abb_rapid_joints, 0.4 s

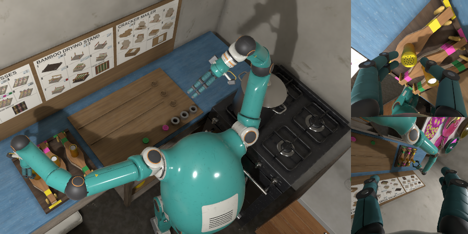R joints 168 53 -50 80 -37 92 154, 182 37 636, 0 67 -75, -64 58 51, 126, tips 0 -75 146, 12 74 147, -12 74 147. L joints 119 127 -104 76 -77 89 -55, 285 713 144, -1 1 -100, 89 -46 -1, 45, tips 0 32 145, 12 -31 147, -12 -31 147. Torso joints 401. Base. Camera -459 524 1600, 46 -31 -83, -37 -92 13
T_ROB_R: MoveAbsJ [168.2,53.0,-50.4,80.1,-36.6,92.3,154.2], vmax, fine, tool0;
T_ROB_R: g_MoveTo 126.1;
T_ROB_R: Set_thumb [0.0,-74.9,145.6];
T_ROB_R: Set_index [11.5,73.7,146.7];
T_ROB_R: Set_middle [-11.5,73.7,146.7];
T_ROB_L: MoveAbsJ [119.4,127.3,-104.3,76.3,-76.6,88.6,-55.4], vmax, fine, tool0;
T_ROB_L: g_MoveTo 45.4;
T_ROB_L: Set_thumb [0.0,31.7,145.3];
T_ROB_L: Set_index [11.5,-30.7,146.6];
T_ROB_L: Set_middle [-11.5,-30.8,146.6];
Set_torso [401.2];
Set_base [0.0,0.0,0.0];

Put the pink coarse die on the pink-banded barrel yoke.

T_ROB_R: MoveAbsJ [168.2,53.1,-50.3,80.1,-36.5,92.3,154.2], vmax, fine, tool0;
T_ROB_R: Set_index [11.5,73.6,146.8];
T_ROB_R: Set_middle [-11.5,73.6,146.8];
T_ROB_L: MoveAbsJ [119.1,127.5,-101.7,76.9,-77.1,90.7,-54.6], vmax, fine, tool0;
T_ROB_L: g_MoveTo 47.8;
T_ROB_L: Set_thumb [0.0,32.7,145.2];
T_ROB_L: Set_index [11.5,-32.1,146.5];
T_ROB_L: Set_middle [-11.5,-32.2,146.5];
